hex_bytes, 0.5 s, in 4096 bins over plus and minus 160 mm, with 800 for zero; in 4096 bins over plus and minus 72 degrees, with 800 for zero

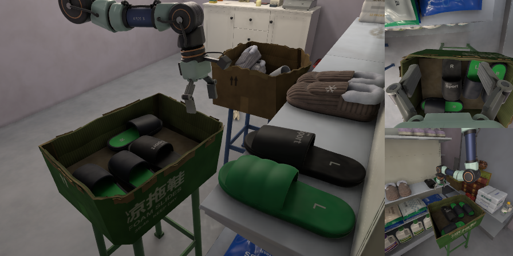R 25 351 691, 18 98 -12, -58 0 -82, 96. Base. Camera 1306, -1 52 85, 100 2 0

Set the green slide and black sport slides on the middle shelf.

25F80A9D780078A839000800800800
